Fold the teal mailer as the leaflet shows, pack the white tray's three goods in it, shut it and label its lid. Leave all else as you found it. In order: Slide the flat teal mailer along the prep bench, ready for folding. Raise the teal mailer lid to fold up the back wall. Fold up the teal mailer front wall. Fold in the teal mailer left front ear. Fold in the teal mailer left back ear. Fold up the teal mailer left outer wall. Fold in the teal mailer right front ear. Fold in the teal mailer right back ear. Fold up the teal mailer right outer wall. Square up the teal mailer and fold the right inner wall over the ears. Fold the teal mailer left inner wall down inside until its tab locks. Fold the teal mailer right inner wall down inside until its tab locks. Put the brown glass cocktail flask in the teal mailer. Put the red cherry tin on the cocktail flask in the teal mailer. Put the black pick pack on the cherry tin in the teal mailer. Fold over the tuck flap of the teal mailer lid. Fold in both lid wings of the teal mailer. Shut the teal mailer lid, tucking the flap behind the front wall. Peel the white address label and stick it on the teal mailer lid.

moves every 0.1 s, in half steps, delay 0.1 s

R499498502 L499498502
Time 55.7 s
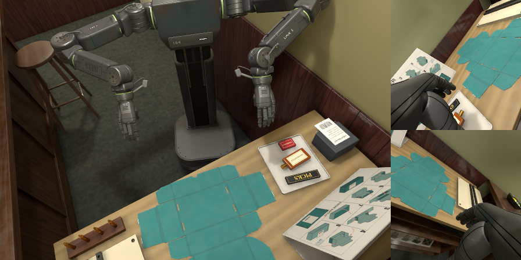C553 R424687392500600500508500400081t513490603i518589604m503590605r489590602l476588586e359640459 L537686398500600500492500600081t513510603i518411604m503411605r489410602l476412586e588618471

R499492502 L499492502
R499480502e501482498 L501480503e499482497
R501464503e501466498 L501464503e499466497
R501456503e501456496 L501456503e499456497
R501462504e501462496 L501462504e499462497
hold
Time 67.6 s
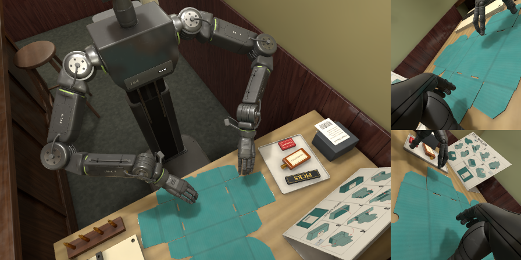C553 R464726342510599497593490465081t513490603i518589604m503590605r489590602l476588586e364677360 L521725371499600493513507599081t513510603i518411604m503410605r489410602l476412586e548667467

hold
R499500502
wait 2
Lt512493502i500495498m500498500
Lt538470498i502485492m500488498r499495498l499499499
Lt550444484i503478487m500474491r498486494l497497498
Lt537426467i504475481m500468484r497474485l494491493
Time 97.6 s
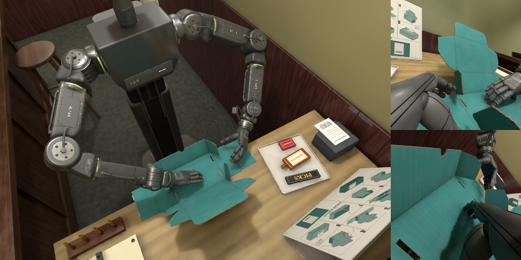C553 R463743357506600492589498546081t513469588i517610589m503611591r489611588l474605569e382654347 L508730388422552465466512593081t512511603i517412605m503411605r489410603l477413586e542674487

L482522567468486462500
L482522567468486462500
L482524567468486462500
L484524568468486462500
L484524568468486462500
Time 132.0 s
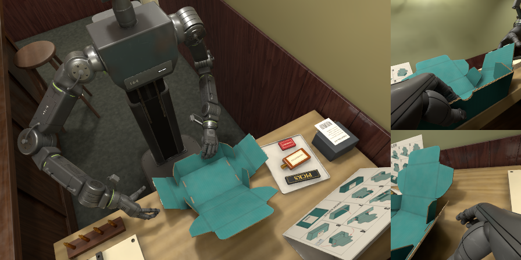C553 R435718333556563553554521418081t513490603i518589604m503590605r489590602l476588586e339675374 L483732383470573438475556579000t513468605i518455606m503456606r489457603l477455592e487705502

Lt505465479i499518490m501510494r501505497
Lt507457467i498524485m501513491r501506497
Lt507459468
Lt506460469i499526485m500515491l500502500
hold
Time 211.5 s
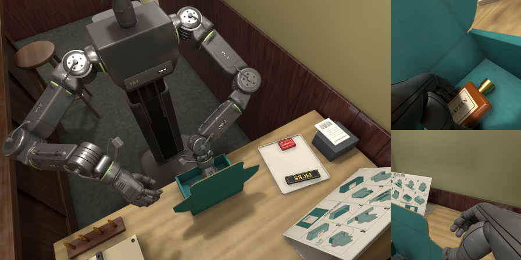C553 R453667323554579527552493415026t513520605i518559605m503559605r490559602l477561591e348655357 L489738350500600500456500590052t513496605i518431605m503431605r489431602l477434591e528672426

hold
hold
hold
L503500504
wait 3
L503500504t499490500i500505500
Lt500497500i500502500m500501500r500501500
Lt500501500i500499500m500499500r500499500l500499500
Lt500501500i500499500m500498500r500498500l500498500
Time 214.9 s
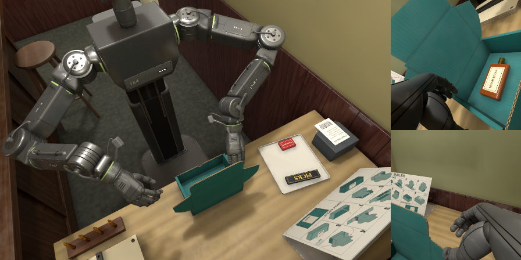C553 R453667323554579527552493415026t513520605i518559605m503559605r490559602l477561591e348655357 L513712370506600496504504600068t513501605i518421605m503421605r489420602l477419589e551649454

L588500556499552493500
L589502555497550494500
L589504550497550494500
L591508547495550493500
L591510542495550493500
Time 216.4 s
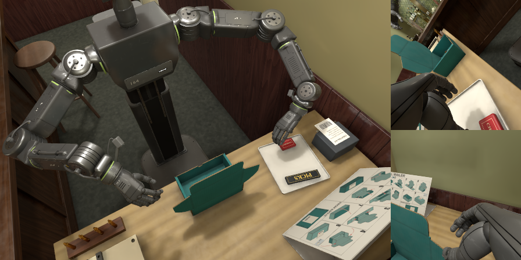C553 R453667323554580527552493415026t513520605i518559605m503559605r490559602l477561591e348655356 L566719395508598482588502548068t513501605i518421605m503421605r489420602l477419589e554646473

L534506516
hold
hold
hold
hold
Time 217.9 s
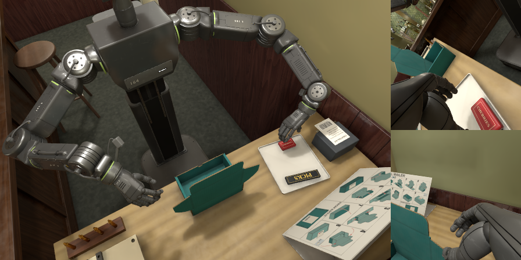C553 R453667323554580527552493415026t513520605i518559605m503559605r490559602l477561591e348655357 L572720397508598481593500537068t513501605i518421605m503421605r489420602l477419589e553648468

L496562500t500507500m500493500r500493500l499495498
L496580500i500494500
L497578501
L496568503
L496558503
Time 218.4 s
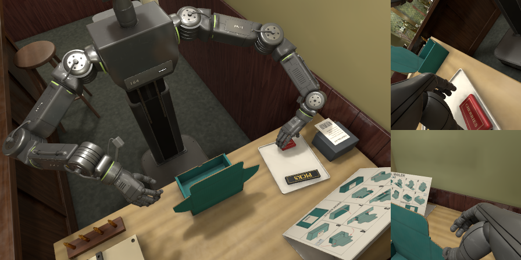C553 R453667323554580527552493415026t513520605i518559605m503559605r490559602l477561591e348655357 L571732397507598481593500536081t513508604i518413605m503414606r489413602l476414587e552654464

L496540503
hold
hold
hold
hold
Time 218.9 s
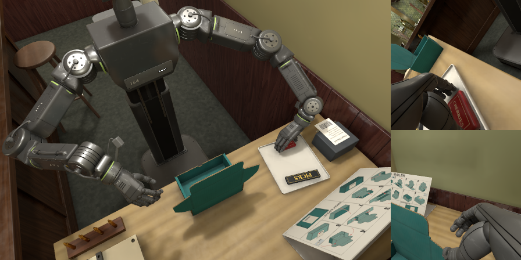C553 R453667323554580527552493415026t513520605i518559605m503559605r490559602l477561591e348655357 L571738397507598481593500536081t513508604i518413605m503414605r489413602l476414587e550658461

Lt500495501i500502501m500502500r500503500l500499500
Lt500493501i500504501m500504500r500505500l500501500
Li500504500m500504500r500505500
Lt500496500i500503500m500504500r500505500l500505502
Lt500497500i500503500m500505500r500505500l500505502
Lt500497500i500504500r500505500l500505502
Lt500496500m500505500r500505500l500506502
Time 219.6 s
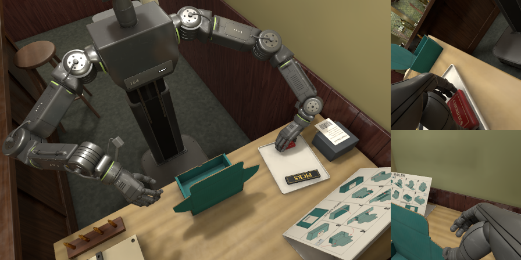C553 R453667323554580527552493415026t513520605i518559605m503559605r490559602l477561591e348655357 L571738397507598481593500536069t513500605i518418606m503419605r489420602l477421590e550658461

Li500504500m500505500r500505500l499505501
Lt500499500i500504500m500505500r500505500l499504500
Lt499502500m501500500r501500500l499501499
Li500504500m500499500r500499500l499499499
Li500504500l499498498
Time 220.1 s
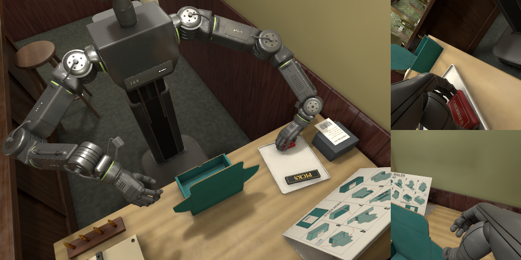C553 R453667323554580527552493415026t513520605i518559605m503559605r490559602l477561591e348655357 L571738397507598481593500536064t513500605i518423606m503424606r489425602l478432593e550658461

Li500504500
Lt500501500i500504500
Li501500500l500494499
Lt500495501i500502500m500501500r500501500l500497500
Lt501490501i500504500m500503500
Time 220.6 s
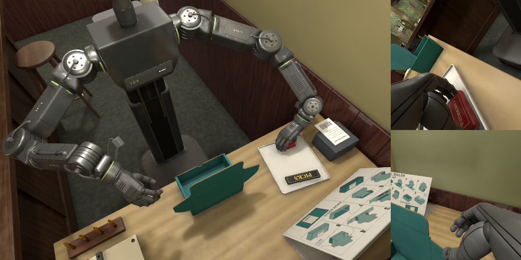C553 R453667323554580527552493415026t513520605i518559605m503559605r490559602l477561591e348655357 L571738397507598481593500536065t512502605i518425605m503423606r489424602l477427592e550658461

Lt501486500i500506500r500502500
Lt501489500i500507500
Lt500490500i500508500m500504499r500502500l500501500
Lt500490500i500509500
hold
Lt499489500r500502500
hold
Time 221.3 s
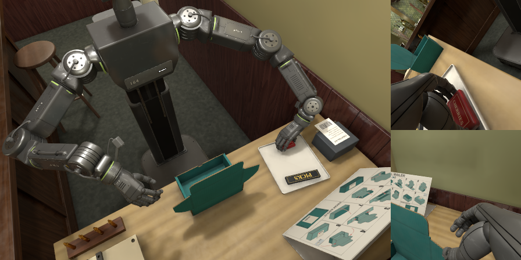C553 R453667323554580527552493415026t513520605i518559605m503559605r490559602l477561591e348655357 L571738397507598481593500536061t513499605i518426605m503425605r489425602l477428592e550658461

hold
L497462501e509472512
L493426501e517450527
L471402491
L440402481500496500500
L405420469500494500500
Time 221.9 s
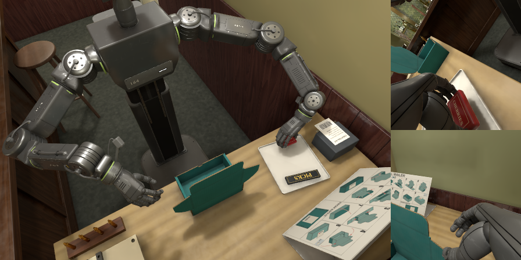C553 R453667323554580527552493415026t513520605i518559605m503559605r490559602l477561591e348655357 L569728396508598481593500536061t512499604i518426605m503425605r489425602l477428592e552652464

L383440460500492500500
L368456454499492502500
L362464453499492502500e503482499
L359468449499492502500e502482483
L358470448499492502500e501482464
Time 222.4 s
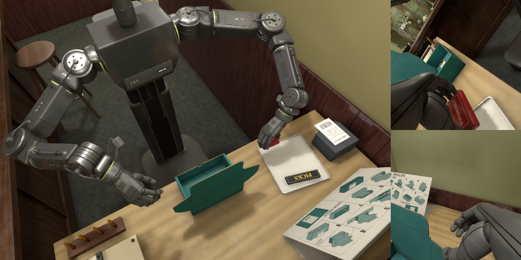C553 R453668323554580527552493415026t513520605i518559605m503559605r490559602l477561591e348655357 L547718388509598482591499541061t512499604i518426605m503425605r489425602l477428592e554646470

L360474443499492502500e499488452
L363478437497492501500e496488436
L366486432497494501500e490494417
L368492429499494502500e484492403
L368494424499494502500e477494392
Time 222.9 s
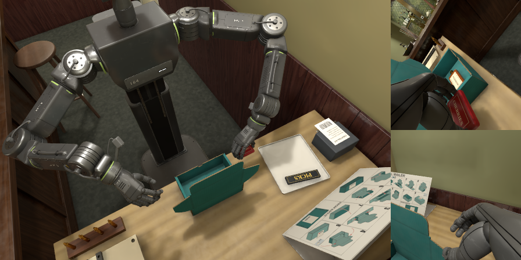C553 R453667323554580527552493415026t513520605i518559605m503559605r490559602l477561591e348655357 L521714376510598482589499546061t512499604i518426605m503425605r489425602l477428592e553643461

L370498425499494502500e469490385
L373504424497494501500
L382514425
L406540429499496502500
L433568439
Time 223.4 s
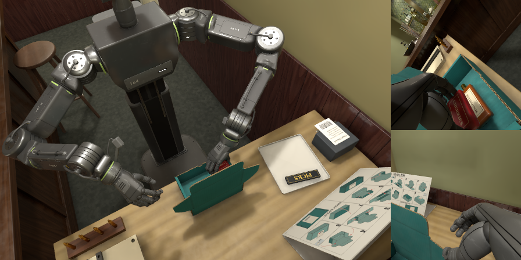C553 R453667323554580527552493415026t513520605i518559605m503559605r490559602l477561591e348655357 L497715361511598482587500549061t512499604i518426605m503425605r489425602l477428592e548641440

L459582453
L479584468e460554456
L491574484498500499500
L497564494
L500544500
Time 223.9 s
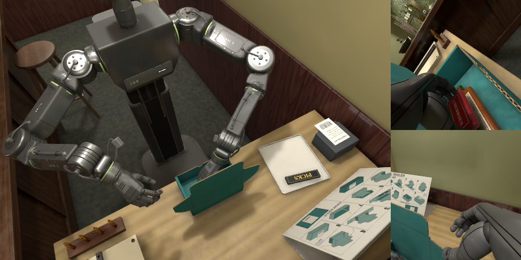C553 R453667323554580527552493415026t513520605i518559605m503559605r490559602l477561591e348655357 L489729352510598483587500549061t512499604i518426605m503425605r489425602l477428592e539650427

hold
Lt501488500i500507500m500502500r501502500
L500502504
hold
hold
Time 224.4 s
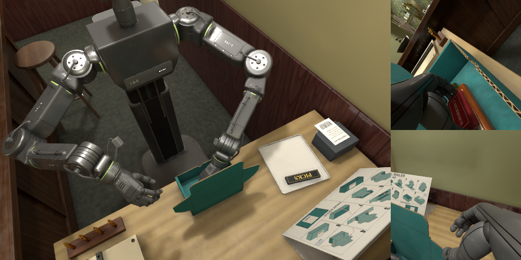C553 R453667323554580527552493415026t513520605i518559605m503559605r490559602l477561591e348655357 L489733352510598482587500550061t513499604i518426605m503425605r490426602l477428592e537654426

Lt500491501i500505500
Lt500497500i500502500m500501500r500501500
Lt500501500i500499500m500499500r500499500
Lt500501500i500498500m500498500r500498500l500498500
Lt500501500i500497500m500497500r500497500
Lt500502500i500497500m500497500r500497500
Lt500504500i501492500m500494500r500493500l500496499
Lt500503500i501491500l500493498
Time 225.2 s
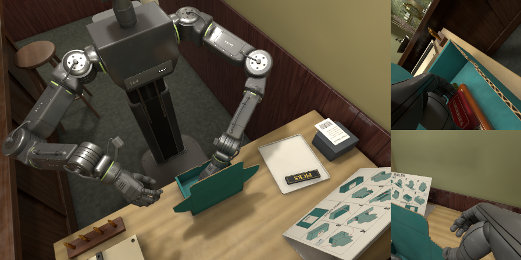C553 R453667323554580527552493415026t513520605i518559605m503559605r490559602l477561591e348655357 L489733352510598482587500550067t512502604i517424605m503422605r490423602l477426592e537654427

Lt500501500i501492500m500497500r500496500
Lt500499500i501496500l500494498
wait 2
L499492502i500501500
L497458505i500502500
L499418511500498500500i500502500
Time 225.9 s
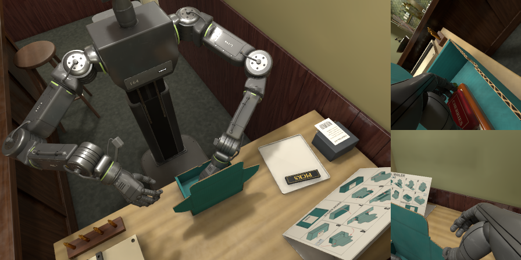C553 R453667323554579527552493415026t513520605i518559605m503559605r490559602l477561591e348655357 L489734352510598482587500549074t512504604i518415605m503418605r490418602l477419589e537653426

L508390518502494501500i500502500e530430521
L522384528503486504500e537424536
L545410543505474507500e541440554
L568442555509464509500e546456575
L587468563509456512500e545472586
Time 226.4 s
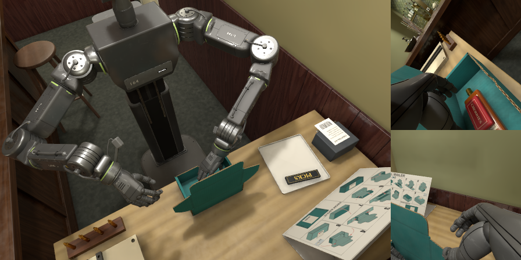C553 R453668323555579527552493415026t513520605i518559605m503559605r490559602l477561591e348655357 L492716356510598484584501555073t512503604i518418605m503418605r490418602l477418589e543642432

L596482566511452513500
L598488567511452513500
L599490565511452513500
L602494560512450511500
L605496550510450510500
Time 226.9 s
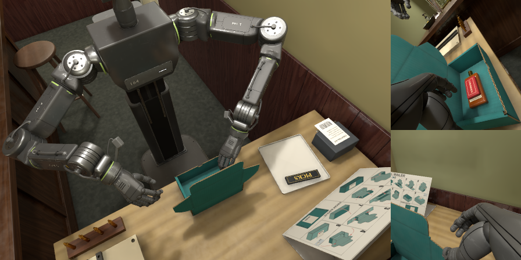C553 R453667323554579527552493415026t513520605i518559605m503559605r490559602l477561591e348655357 L510712368505600493563502578073t512503604i518418605m503418605r490418602l477418589e551638450

L612502533509450509500e511494556
L618506514507448508500
L625512492504448505500
L631514473504448502500
L634518459500450500500
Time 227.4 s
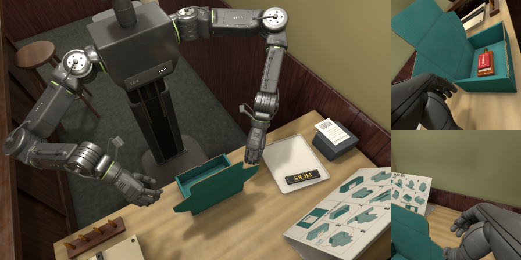C553 R453667323554580527552493415026t513520605i518559605m503559605r490559602l477561591e348655357 L532712374500600499533501594073t512503604i518418605m503418605r490418602l477418589e554637461

L635520448500450500500
L634522445499450497500
L633522442499450497500
L633522442499452497500e477526424
L627522446499454497500
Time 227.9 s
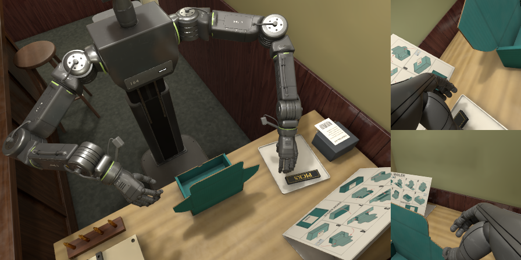C553 R453667323554580527552493415026t513520605i518559605m503559605r490559602l477561591e348655357 L558716364499600500500500600073t512503604i518418605m503418605r490418602l477418589e553641455

L593514459499466497500
hold
hold
hold
hold
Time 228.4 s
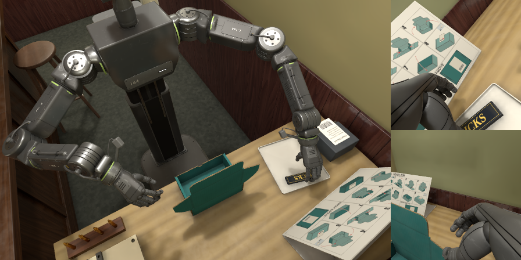C553 R453668323554580527552493415026t513520605i518559605m503559605r490559602l477561591e348655357 L575719357499600501479499598073t512503604i518418605m503418605r490418602l477418589e549645444

L499498502
L499500502t500496500i500503500m500503500r500503500l500503501
L499512502t500490500i500509500m500509500r500509500l500508503
L498522504t500487500i500513500m500512500r500512500l500511502
L498532504t500489500i500512500m500512500r500512500l499505501
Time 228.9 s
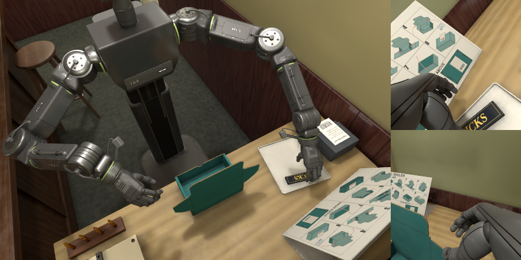C553 R453667323554580527552493415026t513520605i518559605m503559605r490559602l477561591e348655357 L575720357500600500479500598066t512500604i518421605m503421605r490421602l478423591e549645444

L497536505t500495500i500502500m500501500r500506500l499503500
L499540506t500499500i500501500m500501500r500501500l499499500
L499540506t500498500i500501500m500501500r500501500l500502500
L499540506t500494500i500505500m500504500
L499538506t500500501i500501500m501500500
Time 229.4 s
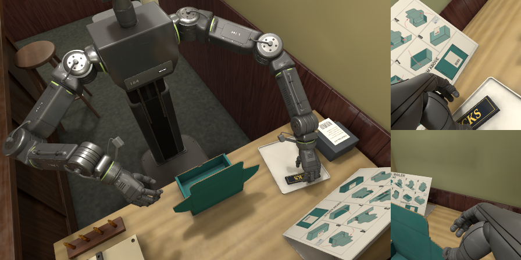C553 R453667323554580527552493415026t513520605i518559605m503559605r490559602l477561591e348655357 L575727357500600500479500598048t513490604i518431605m503430605r490431602l477429592e547650443

L497538505t500495500i500503500m500501500
L497536505t500502500i500499500m500501500
L498536504
L498534504t500502500i500499500
L497524501
